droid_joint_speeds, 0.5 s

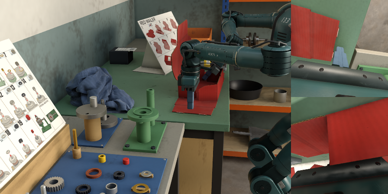R joints 88 25 -102 123 -134 89 -74, 435 -53 26, 59 -3 -81, 5 100 0, 2. L joints 89 66 -91 99 90 -88 30, 453 358 41, 0 0 -100, 4 100 0, 0. Torso joints 284. Base. Camera 309 1572 523, 23 -91 -34, -97 -24 -3

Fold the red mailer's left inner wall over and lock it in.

[0.00, 0.00, 0.00, 0.00, 0.01, 0.00, 0.00, 1.00, -0.05, 0.00, -0.01, 0.00, -0.03, 0.06, 0.00, 1.00, 0.000, 0.000, 0.000, 0.000]
